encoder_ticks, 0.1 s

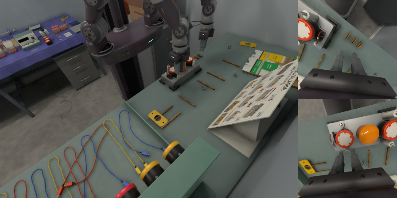R joints -37 27 30 88 0 34 38, 389 58 110, 0 0 -100, 1 100 0, 23. L joints 25 15 35 110 0 20 -1, 341 321 101, 0 0 -100, -41 91 0, 26. Torso joints 766. Base. Camera 805 -417 618, -56 34 -75, 64 76 -13
1629,2360,2387,3052,2048,2436,2476,23,2334,2218,2448,3301,2047,2274,2039,26,766,0,0,2048

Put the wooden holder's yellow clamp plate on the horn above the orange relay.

1657,2318,2378,3077,2048,2465,2442,30,2333,2218,2448,3301,2046,2274,2040,26,766,0,0,2048
